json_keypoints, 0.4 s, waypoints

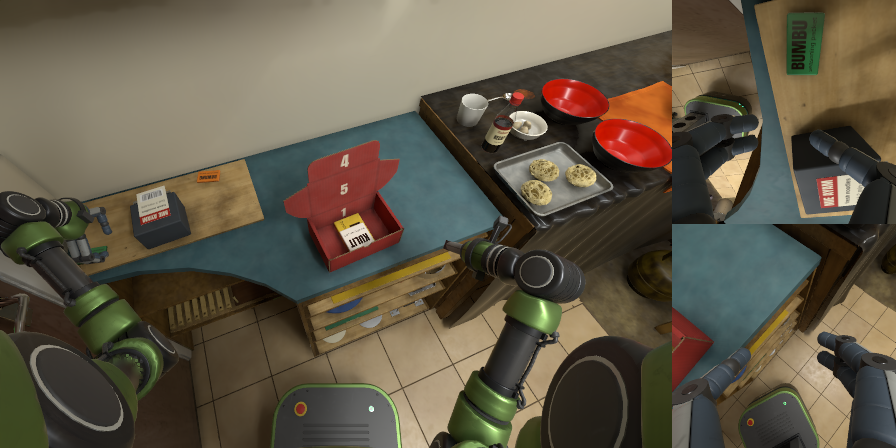R 432 -313 133, 49 -21 -85, -39 -92 0, 73, tips 0 -46 146, 12 44 147, -12 44 146. L 483 579 86, 0 -6 -100, 99 11 -1, 50, tips 0 34 131, 12 -33 132, -12 -33 132. Base. Head 0 57. Camera 102 1 778, 54 0 -84, 0 -100 0
{"right": {"points": [373.6, -287.9, 234.5, 450.3, -270.2, 132.6, 413.7, -356.0, 132.8], "thumb": [0.0, -46.0, 145.5], "index": [11.5, 44.5, 146.8], "middle": [-11.5, 44.4, 146.4]}, "left": {"points": [483.9, 586.3, 206.0, 518.4, 582.6, 85.9, 448.6, 574.7, 86.6], "thumb": [0.0, 34.3, 130.9], "index": [11.5, -32.8, 131.9], "middle": [-11.5, -33.1, 131.5]}, "base": [0.0, 0.0, 0.000], "head": [-0.001, 1.000]}

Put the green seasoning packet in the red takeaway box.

{"right": {"points": [373.7, -287.5, 234.5, 450.5, -269.7, 132.7, 413.7, -355.7, 132.9], "thumb": [0.0, -45.7, 145.5], "index": [11.5, 44.5, 146.7], "middle": [-11.5, 44.7, 146.4]}, "left": {"points": [497.7, 643.8, 178.6, 531.1, 644.0, 58.1, 462.1, 629.5, 59.6], "thumb": [0.0, 34.5, 130.4], "index": [11.5, -33.1, 132.0], "middle": [-11.5, -33.3, 131.5]}, "base": [0.0, -0.1, 0.000]}
